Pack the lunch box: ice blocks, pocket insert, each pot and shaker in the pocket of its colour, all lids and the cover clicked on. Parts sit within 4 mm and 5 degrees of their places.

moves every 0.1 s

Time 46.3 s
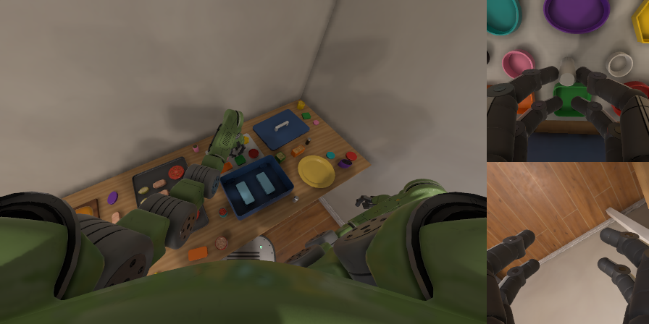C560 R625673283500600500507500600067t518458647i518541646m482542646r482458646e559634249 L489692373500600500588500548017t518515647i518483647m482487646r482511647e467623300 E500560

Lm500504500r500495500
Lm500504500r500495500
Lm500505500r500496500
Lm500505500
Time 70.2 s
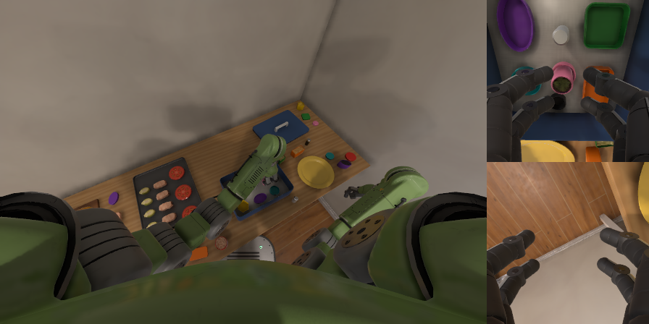C560 R616675296500600499498501600067t518458647i518541646m482542646r482459646e557635251 L524679330501600501455500589030t519523646i518477647m482477647r482523647e475632273 E500560

R466500541500490500500 L453485499
R466499542501489500500t500504500i500494500m500494500r500506500 L445494499
R465500542501489500500t500502500i500498500m500498500r500502500 L444498499
R465501541501490501500t500504500i500495500m500495500r500505500 L444499499
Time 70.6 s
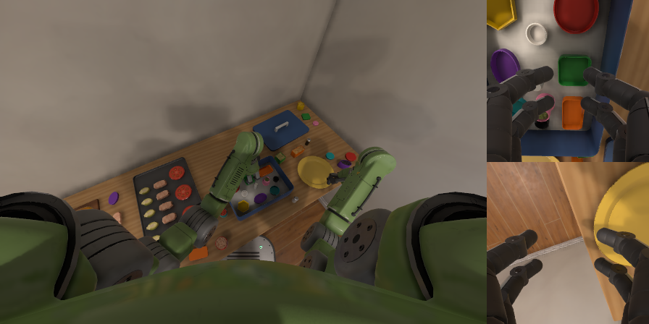C560 R603676313501600499483501599061t518461647i518538646m482538646r482462646e557636254 L503676330502600501455500589030t519523646i518477647m482477647r482523647e465634268 E500560

R464500540501490501500t500501500i500501500m500501500r500499500 L444499499
R464500540501490501500i500501500m500501500r500499500 L444499499
R463500539501490500500i500501500m500501500r500499500 L444500500
R462500538501490500500 L444500499
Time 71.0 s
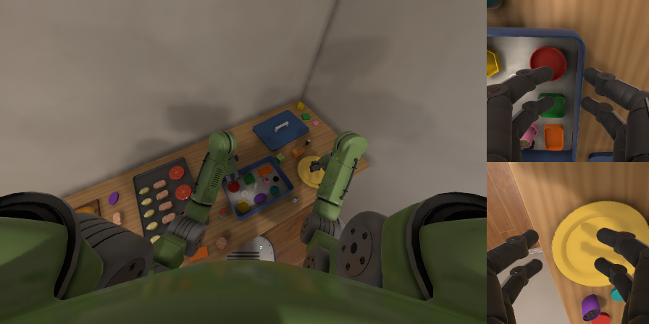C560 R588676330501600499469501595060t518462647i518538646m482538646r482462646e557636262 L481676331502600501455500589030t519523646i518477647m482477647r482523647e456635261 E500560

R462499538501490500500t500501500i500499500m500499500r500501500 L444499499
R462500538501490501500 L444499499
R461500537501490501500 L445499499
R461500536501490500500i500499500m500499500r500501500 L448499499
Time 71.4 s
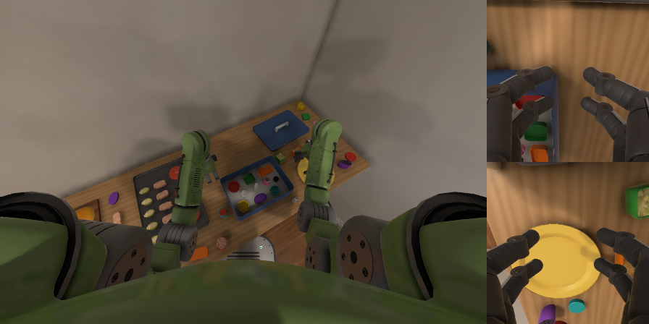C560 R572676346501600499456501590058t518463647i518537646m482538646r482463646e556635272 L459675331502600500455500589030t519523646i518477647m482477647r482523647e451634257 E500560

R460500536501490500500t500501500i500499500m500498500r500502500 L452499499
R461500535501490501500t500504500i500495500m500495500r500505500 L464500499
R461501534501490501500t500501500i500498500m500498500r500501500 L477500499
R465507531501491500500e493496516 L489499499e499492500
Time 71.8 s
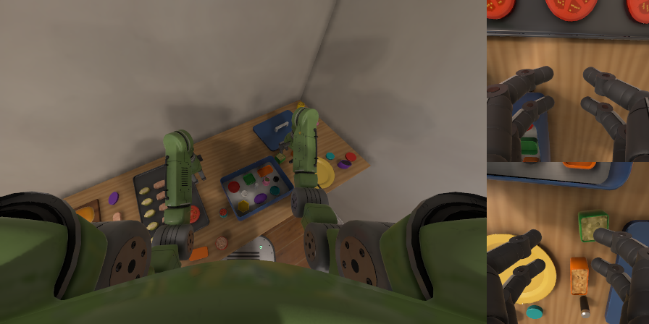C560 R556677360501600499444501583053t518465647i518535647m482535647r482465647e552632284 L446675331502600500455500589030t519523646i518477647m482477647r482523647e449633256 E500560

R471514526501493500500i500501500r500499500e490495522
R483517515501496501500e494498514 L501500499500500501500
R493515506501498501500e498500506 L501500499
R499509500
